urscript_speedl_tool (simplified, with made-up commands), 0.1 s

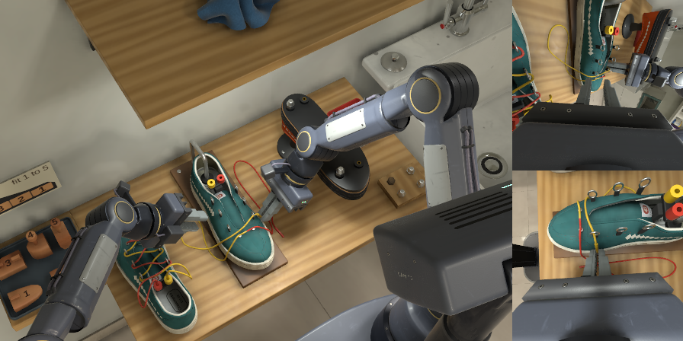R 28 1276 679, -46 84 -27, -53 -2 85, 4. L -114 1178 610, 60 71 36, 60 -71 37, 22. Base. Camera 2135, 0 85 53, 100 -1 0

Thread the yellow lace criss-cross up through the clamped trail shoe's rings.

right: speedl(in_tool([-0.001, 0.001, -0.026, 0.00, 0.00, 0.00]), a=5)
right: rq_move(255)
left: speedl(in_tool([0.000, 0.000, 0.000, 0.00, 0.00, 0.00]), a=5)
left: rq_move(203)
set_base([0.000, 0.000, 0.00])
